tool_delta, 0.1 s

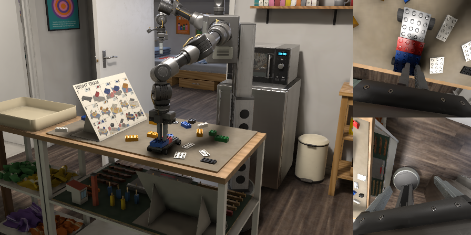R -103 286 2476, 0 100 0, -2 0 100, 110. L -62 555 1514, 0 100 0, 89 0 -46, 14. Base. Camera 637, 0 29 96, 100 0 0

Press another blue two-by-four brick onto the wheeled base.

R500500500 L500500509 B500500500
